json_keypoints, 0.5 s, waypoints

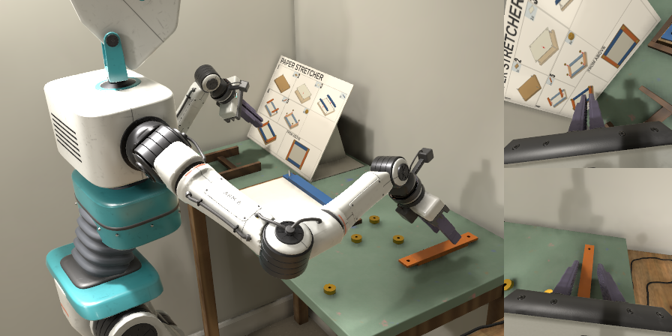R 587 -502 51, 64 -8 -77, -13 -99 0, 46. L 575 214 122, 68 10 -72, -55 -57 -61, 6. Base. Camera -365 -1206 771, 49 76 -43, 82 -56 -7
{"right": {"points": [510.7, -491.4, 143.2, 591.4, -469.0, 51.1, 582.9, -534.2, 51.3]}, "left": {"points": [493.3, 201.3, 208.2, 568.3, 206.4, 113.7, 582.6, 221.3, 129.5]}, "base": [0.0, 0.0, 0.000]}

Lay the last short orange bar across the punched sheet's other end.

{"right": {"points": [516.2, -490.0, 112.0, 597.2, -467.6, 20.2, 588.6, -532.7, 20.3]}, "left": {"points": [493.4, 201.2, 208.2, 567.8, 205.8, 113.1, 583.2, 221.8, 130.1]}, "base": [-0.2, 0.0, 0.000]}
